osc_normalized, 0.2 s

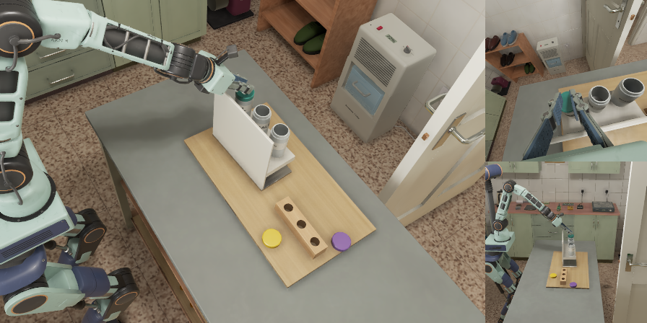R 649 -33 244, 72 4 -69, 6 -100 0, 20. Base. Camera 110 -702 1142, 36 42 -83, 83 -55 8

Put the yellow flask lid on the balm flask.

[-0.052, -0.045, 0.085, 0.000, 0.000, 0.000, 0.13, 0.000, 0.000, 0.000]
